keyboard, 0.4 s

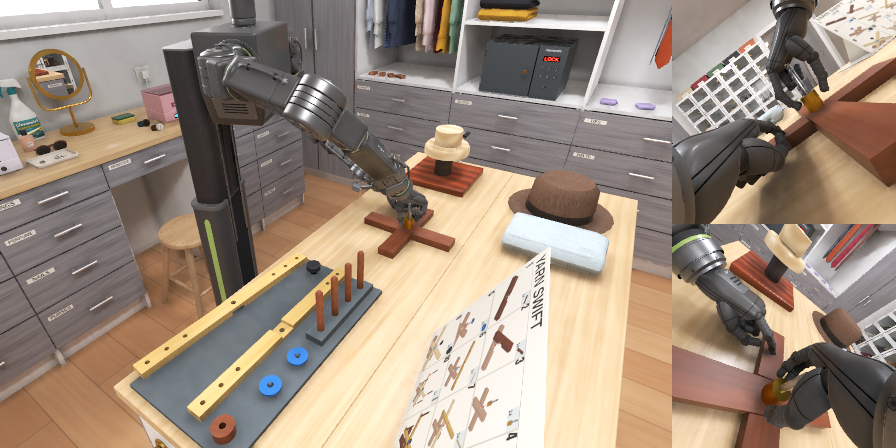R 193 581 936, 0 100 0, 83 0 56, 36, tips 13 15 104, 20 63 105, 5 64 105, -8 34 56, -18 33 50. L 199 631 1033, 32 86 -39, -72 49 50, 0, tips 28 -66 79, 24 -92 102, 4 -33 54, -8 -32 49, -18 -32 46. Base. Camera 629, -1 54 84, 100 1 0

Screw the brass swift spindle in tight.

R> x19 thumb 0 9 0 index 0 -7 0 middle 0 -7 0 L> index 1 0 0
